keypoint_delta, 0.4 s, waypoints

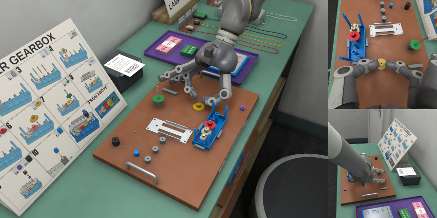R 76 574 620, -42 79 -45, -78 -6 62, 14, tips 0 -20 158, 30 125 157, 0 17 161, -30 122 159. Camera 624, -3 70 71, 100 5 0

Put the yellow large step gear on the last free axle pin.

R500514500503501497496500503t500501500i500500500m500500500r500503497
